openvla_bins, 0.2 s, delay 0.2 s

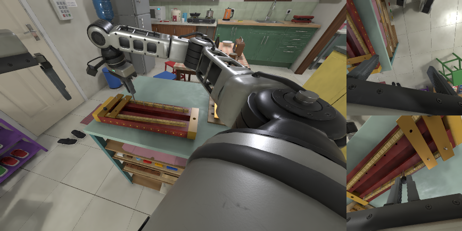R -181 -109 503, 11 61 79, -79 -43 44, 12. L -287 -16 236, 0 71 70, -63 54 -55, 110. Base. Head -51 44. Camera 428, 0 -71 -70

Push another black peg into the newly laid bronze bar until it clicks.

107 141 127 128 130 131 0 128 128 128 128 128 128 255 128 128 128 128 128
